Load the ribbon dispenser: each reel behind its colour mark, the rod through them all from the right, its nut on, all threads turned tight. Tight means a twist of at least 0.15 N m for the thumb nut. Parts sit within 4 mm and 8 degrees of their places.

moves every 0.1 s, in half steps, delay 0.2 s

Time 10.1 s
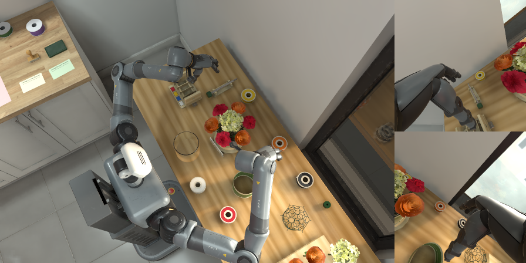C568 R554822346500600499586500551096t517487622i529606624m506607625r482607621e534816255 L497812440499600499414499449096t517513622i529394623m506393625r482393621e406818447

hold
B496500497
B485500488
B471501475
R492494491 L492494491 B458501463
L492492488 B448502456
B441503452
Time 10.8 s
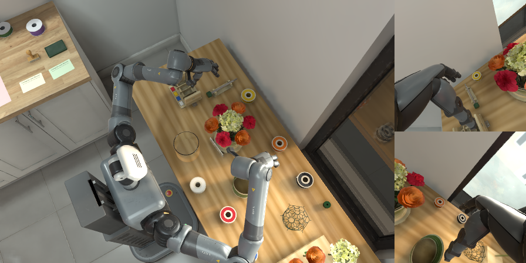C568 R549822336500600499588501547096t517487622i529606623m506607625r482607621e527816248 L497813433499600499412498453096t517513622i529394623m506393625r482393621e405818444

B438503449
R499500501 B440503452
B447502458
B455502464
B467501474
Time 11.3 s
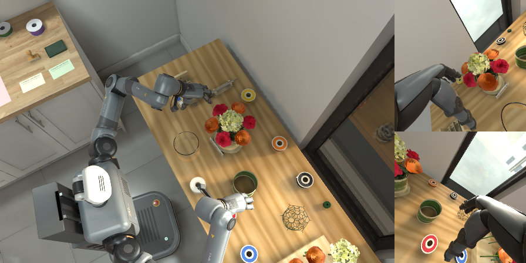C568 R521821298500600500595500531096t517487622i529606623m506607625r482607621e486816217 L487812403499600500405499470096t517513622i529394623m506393625r482393621e401818432

B482501486
R508504506 L505504506
hold
L507504505
hold
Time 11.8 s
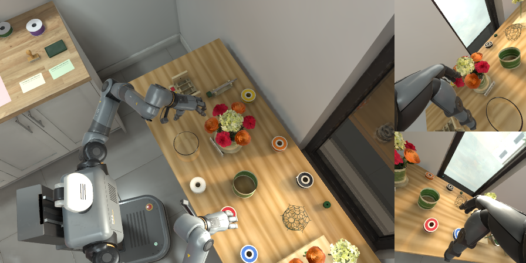C568 R509822286500600500597500524096t517487622i529606623m506607625r482607621e463816204 L482812393499600500403499476096t517513622i529394623m506393625r482393621e397818426

hold
hold
hold
hold
B500500500
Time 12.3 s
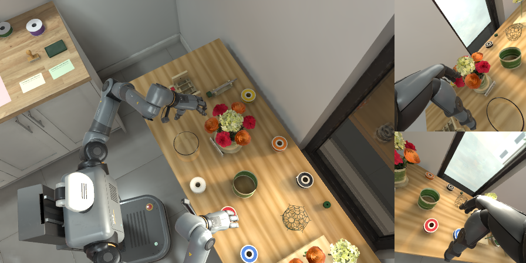C568 R509822286500600500597500524096t517487622i529606623m506607625r482607621e464816205 L482812393499600500403499476096t517513622i529394623m506393625r482393621e397818426

Lr501507501
Lr503532498
Lr505561475
Lr504557450
Lr502533453
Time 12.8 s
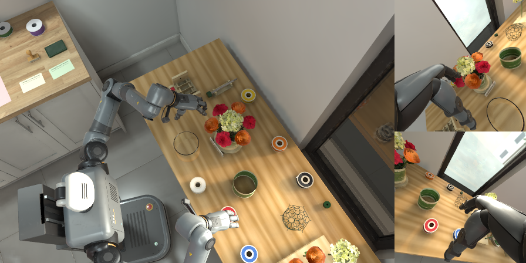C568 R509822286500600499597500524096t517487622i529606623m506607625r482607621e464816205 L483812393499600500403499476096t517513622i529394623m506393625r484414621e397818426

hold
Lr500501492
Lr500500495
L501508480506498500500t500498500i500501500m500501500r500500496
L504524438518494500500t500494502i500503501m500503501r500500496e523480493
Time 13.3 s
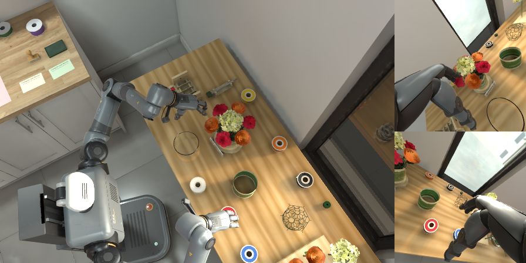C568 R509822286500600499597500524096t517487622i529606623m506607625r482607621e464816205 L483812393499600500403499476096t517513622i529394623m506393625r487460571e397818426

L504540405528492499500t500499500i500501500m500501500r500500499e541468485
L502552400533494501500e545460481
L500562406533496501500e555466475
L495572416534500502500i500499500e563472468
L492580422537504502500e564470464
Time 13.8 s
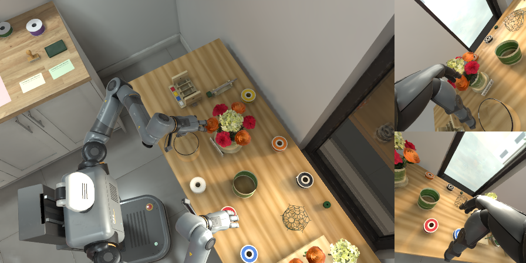C568 R510822286500600499597500524096t517487622i529606623m506607625r482607621e464816205 L483821374499598521404505472096t517511622i529396624m506394625r487460567e405812423

L492586424537506502500e568468456
L492588424537506502500e576466444
L490590426535508504500e579464427
L493590429534508505500e580462413
L497590430532508506500e578462396
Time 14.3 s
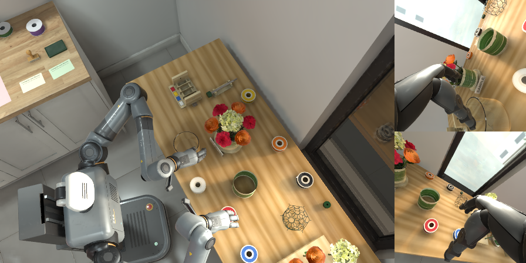C568 R509822286500600499597500524096t517487622i529606623m506607625r482607621e464816205 L481843354499585553403513478096t517512622i529395624m506394625r487460567e423804411

L504588432526510509500e568464389
L511586434519514512500e553468388
L519586437513516515500e541472389
L526584439507516517500e530480396
L524568452502514517500e520498426
